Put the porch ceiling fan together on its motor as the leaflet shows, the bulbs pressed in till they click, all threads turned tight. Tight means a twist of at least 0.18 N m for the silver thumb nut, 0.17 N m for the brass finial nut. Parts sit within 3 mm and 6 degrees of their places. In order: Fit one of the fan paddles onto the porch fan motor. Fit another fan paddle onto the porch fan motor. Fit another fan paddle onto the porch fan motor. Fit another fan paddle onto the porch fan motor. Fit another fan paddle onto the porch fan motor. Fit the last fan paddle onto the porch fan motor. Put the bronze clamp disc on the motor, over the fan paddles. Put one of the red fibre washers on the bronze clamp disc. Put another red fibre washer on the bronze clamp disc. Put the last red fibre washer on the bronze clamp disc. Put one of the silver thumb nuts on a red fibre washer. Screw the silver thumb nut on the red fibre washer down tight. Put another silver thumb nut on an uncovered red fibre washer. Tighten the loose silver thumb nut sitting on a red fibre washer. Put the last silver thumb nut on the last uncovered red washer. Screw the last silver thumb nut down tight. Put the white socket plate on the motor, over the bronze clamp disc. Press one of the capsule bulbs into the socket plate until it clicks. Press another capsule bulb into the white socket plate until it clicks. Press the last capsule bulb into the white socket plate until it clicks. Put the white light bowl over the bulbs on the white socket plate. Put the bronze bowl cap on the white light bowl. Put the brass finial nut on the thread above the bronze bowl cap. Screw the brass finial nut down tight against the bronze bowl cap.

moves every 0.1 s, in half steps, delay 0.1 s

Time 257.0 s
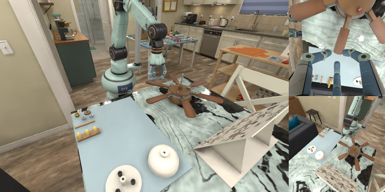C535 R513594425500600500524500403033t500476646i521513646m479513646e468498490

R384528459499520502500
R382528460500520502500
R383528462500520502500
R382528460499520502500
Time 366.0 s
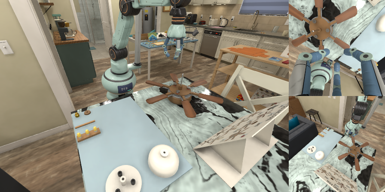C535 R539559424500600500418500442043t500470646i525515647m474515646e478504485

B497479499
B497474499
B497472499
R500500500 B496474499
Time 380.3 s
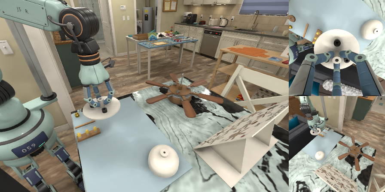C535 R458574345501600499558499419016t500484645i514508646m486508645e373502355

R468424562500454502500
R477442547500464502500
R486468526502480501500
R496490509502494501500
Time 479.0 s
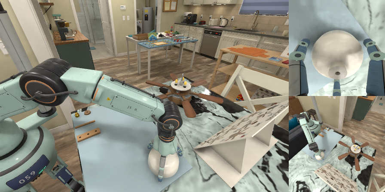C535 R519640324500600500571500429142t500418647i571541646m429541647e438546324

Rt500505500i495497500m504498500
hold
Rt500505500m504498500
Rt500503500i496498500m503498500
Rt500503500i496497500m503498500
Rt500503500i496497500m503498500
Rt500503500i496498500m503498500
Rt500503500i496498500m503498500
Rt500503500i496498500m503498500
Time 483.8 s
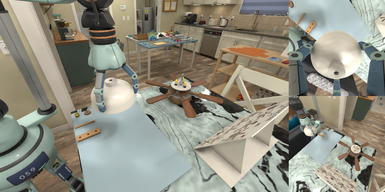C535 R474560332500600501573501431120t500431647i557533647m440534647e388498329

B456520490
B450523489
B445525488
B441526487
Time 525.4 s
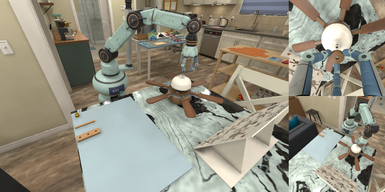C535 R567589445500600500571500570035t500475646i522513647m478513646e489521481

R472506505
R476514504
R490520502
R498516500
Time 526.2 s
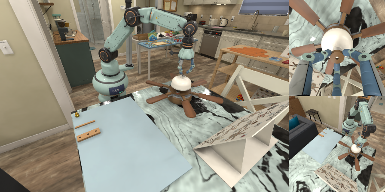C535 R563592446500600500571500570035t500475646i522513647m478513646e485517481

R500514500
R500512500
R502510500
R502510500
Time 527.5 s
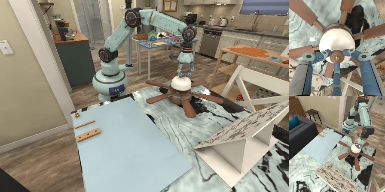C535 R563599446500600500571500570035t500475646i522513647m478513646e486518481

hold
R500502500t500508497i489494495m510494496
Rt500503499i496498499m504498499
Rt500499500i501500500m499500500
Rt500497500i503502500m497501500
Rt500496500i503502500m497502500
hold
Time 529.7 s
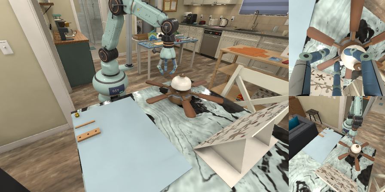C535 R530589436501600500589499546044t500470647i526515647m474515647e464503483

R384524466500532502500
R386524465499530502500
R386526465499530502500
R386526465500530502500
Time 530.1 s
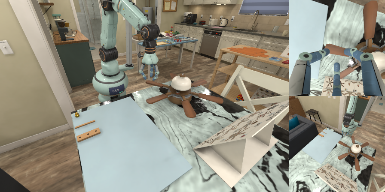C535 R505595429501600500597499524044t500470647i526515647m474515647e451497486

R384524466500530502500
R383526464499532502500
R383526464499532502500
R384526466500530502500
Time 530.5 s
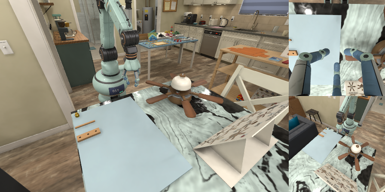C535 R479601422501600500600499500044t500470647i526515647m474515647e443495487

R383526464500530502500
R383526464499530502500
R383526464499530502500
R383526464499532502500
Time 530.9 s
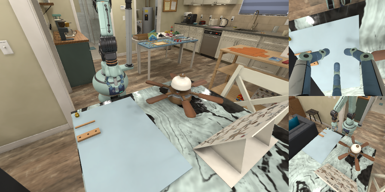C535 R454607414501600500597499477044t500470647i526515647m474515647e438495485

R383526464499532502500
R383526464500530502500
R383526464500530502500
R383528464499530504500
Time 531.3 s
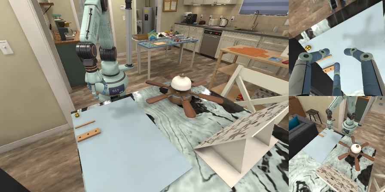C535 R428612407502600501589499454044t500470647i526515647m474515647e433497477

R383528464499530504500
R386530465500530502500
R397540469500528502500
R414552472499524502500
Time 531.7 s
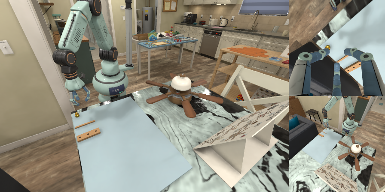C535 R403619400501600501576500435044t500470647i526515647m474515647e424502467

R450556484
R482552492499504502500
R499530496
R502510500
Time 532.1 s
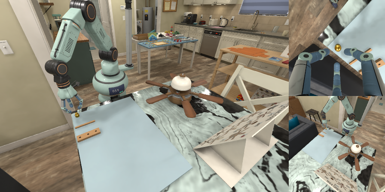C535 R394630397500600500570500429044t500470647i526515647m474515647e418509458

hold
hold
R504520501t500504500i497498500m504498500
R507540502t500508498i490494497m510494497
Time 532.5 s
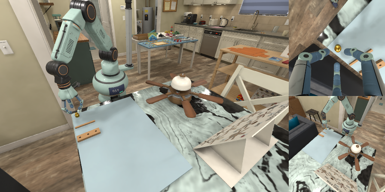C535 R394630397500600500570500429044t500470647i526515647m474515647e418509457

R505546503t500504500i497498500m503498500
R502542501t500509497i489493495m511494495
R500532500t500498501i503501501m497501501
R500524500
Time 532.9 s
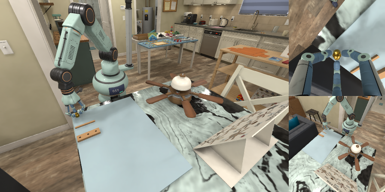C535 R395640398500600500570500429025t500478645i517510644m483510644e417513453

R500512500m494503503
hold
hold
Rt500506500i495498500m505497500
Rt500503500i499500500m502499500
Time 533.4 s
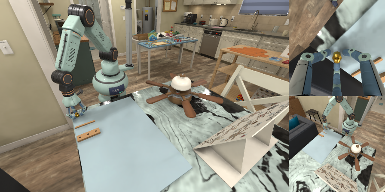C535 R395642398500600500570500429036t500474647i522513646m477513647e416515451

Rt500505498i494497498m507497497
Rt500505500i496498500m505498500
Rt500504500m504498500
Ri498499501
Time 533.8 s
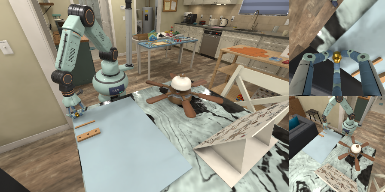C535 R395642398500600500570500429024t500480646i518510645m483510645e416515451

Rt500499500i497498500m499500500
Rt500502499i497498499m503498499
Rt500506498i494496497m507496497
Ri493496496m508495496
hold
Rm507496497
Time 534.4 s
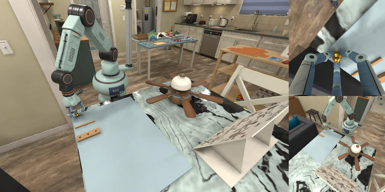C535 R395642398500600500570500429020t500482646i516509646m484509646e416515451

hold
hold
R500490500
R502474501
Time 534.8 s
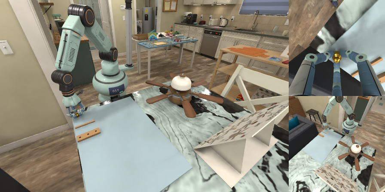C535 R395642398500600500570500429020t500482646i516509646m484509646e416515451

R514448505500492500500
R531428509500482500500
R565434519500466500500t500506497i493496497m508496496
R594450528502450500500t500507497m509495496
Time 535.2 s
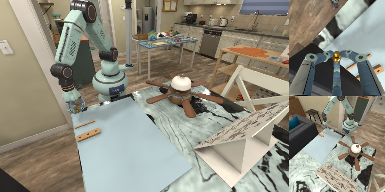C535 R398632399500600500575500434020t500482646i515509646m484509646e420509458

R610462534502440500500t500508496i491495496m510494495
R614466535500438500500
R614466535500438500500
R614466535502436500500
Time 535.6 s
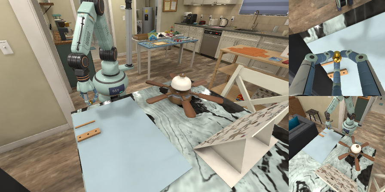C535 R421622405499600499596501470019t500483646i516509646m485509646e430501469

R616468534501438498500
R616468534501438498500
R614468535501438498500
R617468536501436498500
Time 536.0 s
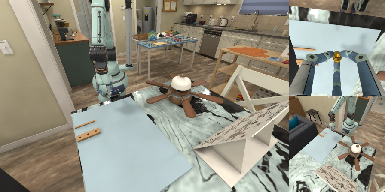C535 R446615413499600499598501518019t500483646i516509646m485509646e437497479

R614468535502436500500
R614468535502438500500
R616468534501438498500t500507497m510496495
R616468534501438498500
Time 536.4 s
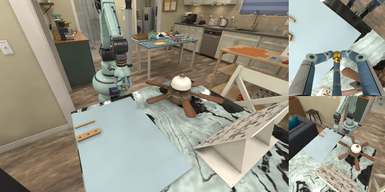C535 R471608421499600500579501561019t500483646i516509646m485509646e442495485

R614468535501438498500
R616468534501436498500
R616468534501438498500
R617468536501438498500
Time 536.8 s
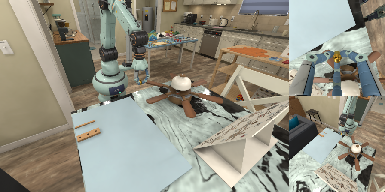C535 R495601428499600500542501591019t500483646i516509646m485509646e447496486

R617468536500436498500
R616468534500438498500
R614468533501438498500
R614470535501438498500
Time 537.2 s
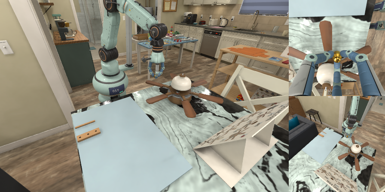C535 R521593436499600499495501600019t500483646i516509646m485509646e457500485

R614470535500438500500
R614470535500436500500
R614472535501438498500
R607480532501442498500
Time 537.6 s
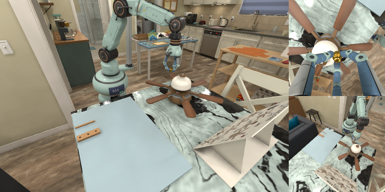C535 R546586443499600500449500586019t500483646i516509646m485509646e472507484

R576502524500458498500
R543524514500476498500i489495495
R516520504
R502506500
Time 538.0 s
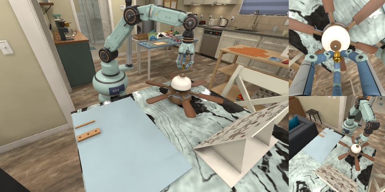C535 R563586449499600500424500565019t500483646i516509646m485509646e484516483

hold
hold
R499512490
R499524482
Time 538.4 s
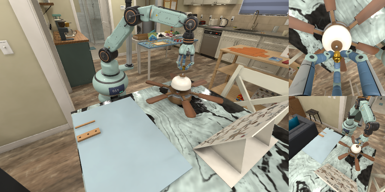C535 R564587449500600500424500565019t500483646i516509646m485509646e485516483

R498518486
hold
R500500500t501505498i491496496m508496496
Rt501504498i492497496m506497497
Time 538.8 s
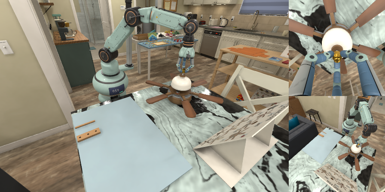C535 R564590446500600500424500565019t500483646i516509646m485509646e485517482

hold
R500506500
R500510502500498500500m507497497
R500510502
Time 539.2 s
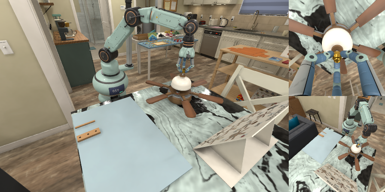C535 R564591446500600500424500565020t500483646i516510646m484509646e485518482

R502510500
R500510500
R500510500
R500508500
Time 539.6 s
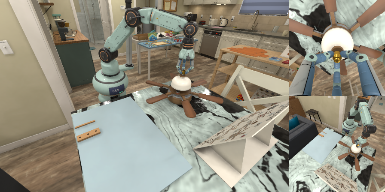C535 R564593446500600500423500564020t500483646i516510646m484509646e486518481

R500508500
R500506500
Rt501505498i491495496m509497496
Rt501506498i490495496m510496496
Ri490494495m511496495
hold
R500504498500502500500
R500502498500506500500i490495496
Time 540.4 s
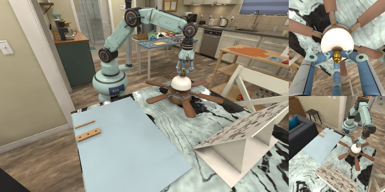C535 R564594446500600500423500564019t500483646i516509645m485509646e486518481

R501502498500514500500
R501504498500528500500
R500504498500554500500
R500502498500580500500
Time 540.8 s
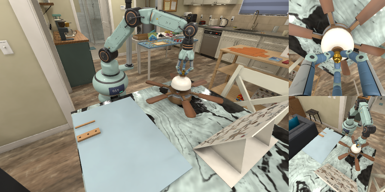C535 R564594446500600500432500573019t500483646i516509646m486510646e486518481

R500502498502596501500
R500504498502606500500
R500504498500608500500
R498502499502608500500
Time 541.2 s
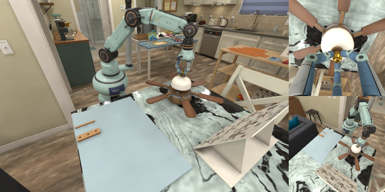C535 R564594446500600500493500600019t500483646i516509646m486510646e486518481

R498502499502608500500t501506497i489496495m509494495
R500502500502608501500
R500502500502608501500
R500502500500608500500
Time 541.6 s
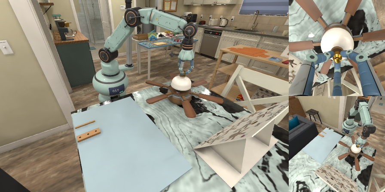C535 R563594446500600500569500573019t500483645i516509646m485510646e486518481

R500502500500608500500
R500502500502606500500
R500502500502606500500
R500502500500606500500
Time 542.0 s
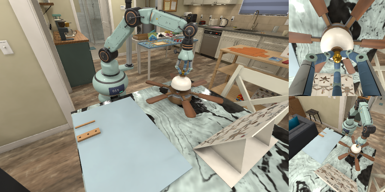C535 R563594446500600500600500499019t500483645i516509646m485510645e485518481

R502502500500608500500
R502502500502608500500
R502502500502608500500
R502502500502608500500
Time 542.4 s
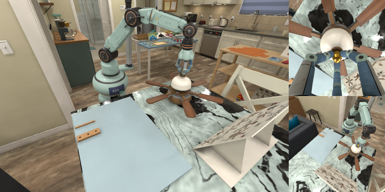C535 R563594446500600500568500427019t500483645i516509646m485509645e485518481

R502502500500606500500t501507497i488496495m509495496
R502502500500606500500
R502502500502608500500
R502502500502608500500
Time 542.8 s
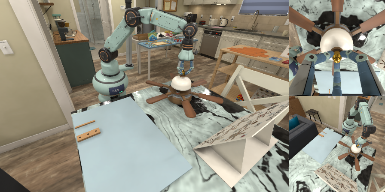C535 R564595446500600500493500400019t500483645i515509645m485509645e486518481

R501502498500608500500
R501502498500608500500
R501502498502606500500
R501502498502606500500
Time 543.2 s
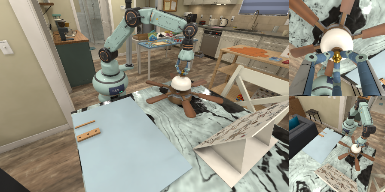C535 R564595446500600500422500437019t500483645i515509645m485509646e486518481

R501502498500608500500
R501502498500600500500
R500500498500562500500
R500500498500522500500t501506498i491495496
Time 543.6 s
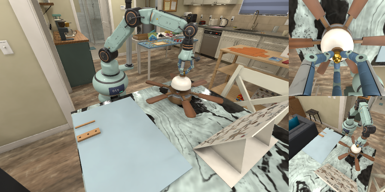C535 R564595446500600500401500511019t500483645i515510646m484509646e486518481

Rt501506497i490495495
hold
Rt501505498i492496496m508496496
R500502500t500502500i497499499m503499499
R500502500500496500500t500499500i501501500m499501500
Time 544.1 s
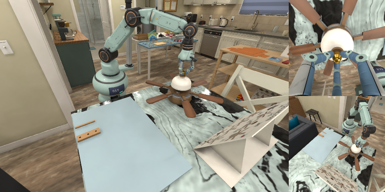C535 R564595446500600500402500521020t500483645i515510646m484509646e486518481

R501502498500492500500t500497500i503502500m497502500
R501502498500484500500t500495500i504502500m496502500
R500502500500448500500t500496500
R499500502500410500500i502501500
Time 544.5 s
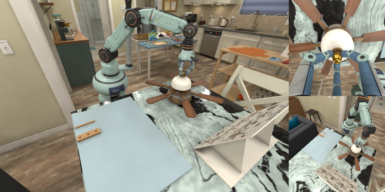C535 R564595446500600500400500509027t500479646i518512646m481511646e486518481

R499500502498394500500t500498500i502500500
R500500500498390500500m499501500
R500500500500392500500t500498501i502500501
R500500500500392500500
